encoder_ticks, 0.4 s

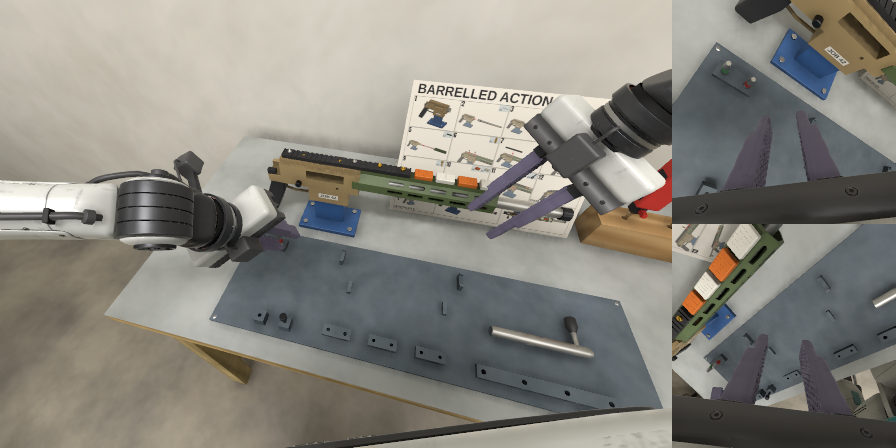R joints 75 78 -62 123 102 -82 -67, 396 -264 1023, 16 34 -93, -90 -32 -28, 38. L joints 94 41 -109 125 52 -53 -61, 462 55 926, 45 -36 -82, 24 -84 50, 30. Torso joints 382. Base. Head -6 51. Camera 146 -8 1346, 63 -6 -78, -10 -99 0
2902,2935,1342,3443,3208,1114,1283,38,3122,2520,806,3470,2644,1446,1357,30,382,0,0,2048,1981,2627

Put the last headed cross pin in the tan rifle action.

2906,2933,1345,3441,3212,1108,1285,38,3101,2492,909,3348,3163,1297,1258,30,379,0,0,2048,1981,2627
